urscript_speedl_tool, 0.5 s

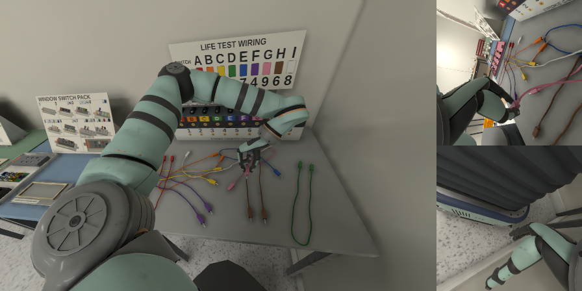R 219 965 -293, 19 88 -44, -23 47 85, 81, tips 13 -10 103, 18 89 104, 3 90 105. L 55 378 284, -6 92 -39, 98 -1 -18, 2, tips 13 -29 104, 14 -49 105, 6 -38 53. Base. Head 41 37. Camera 1348, -7 68 73, 99 10 0

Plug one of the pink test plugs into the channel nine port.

speedl(in_tool([0.000, 0.000, 0.000, 0.00, 0.00, 0.00]), a=5) # right
rq_move(0) # right
set_thumb([0.000, 0.000, 0.000]) # right
set_index([0.000, 0.000, 0.000]) # right
set_middle([0.000, 0.000, 0.000]) # right
speedl(in_tool([0.039, 0.040, -0.033, -0.26, -0.01, -0.64]), a=5) # left
rq_move(255) # left
set_thumb([0.001, -0.004, -0.002]) # left
set_index([0.000, 0.005, -0.002]) # left
set_middle([0.000, 0.000, 0.000]) # left
set_base([0.000, 0.000, 0.000])
set_head([0.00, 0.00])
